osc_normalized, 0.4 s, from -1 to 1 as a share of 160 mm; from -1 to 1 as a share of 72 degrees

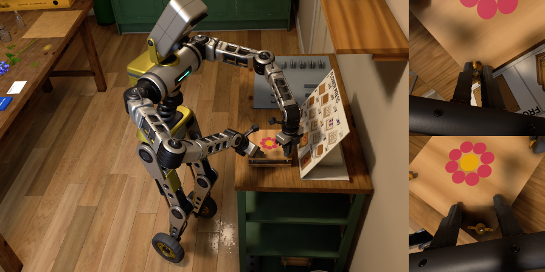R 429 23 73, 19 63 -75, 95 -30 0, 46. L 553 71 73, 0 0 -100, 36 93 1, 13. Base. Camera 970 -1070 1253, -44 60 -67, 84 53 -8

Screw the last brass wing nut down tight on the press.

[0.000, 0.000, 0.000, 0.000, 0.000, 0.000, 0.17, 0.000, 0.000, 0.000, -0.001, 0.001, -0.153, 1.00, 0.000, 0.000, 0.000]
